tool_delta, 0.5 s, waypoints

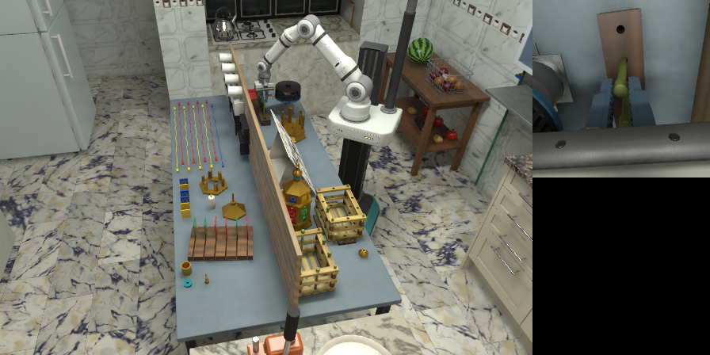R -8 1229 2200, 1 100 -1, -98 0 -20, 15. Base. Camera 1369, 0 64 77, 100 0 0

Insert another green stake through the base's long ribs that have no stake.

R500500466500500500494 B500500500
